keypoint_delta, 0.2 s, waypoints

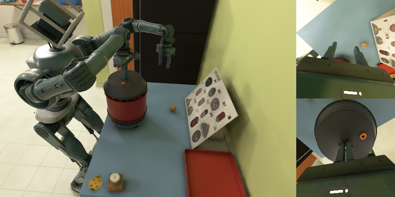R -106 500 806, 1 100 0, -40 0 -92, 5. L 114 553 1038, -1 100 0, 69 1 -72, 54. Base. Camera 803, 2 62 78, 100 -2 0

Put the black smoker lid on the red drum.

R500511498498501496502501505 L500500500 B500500500
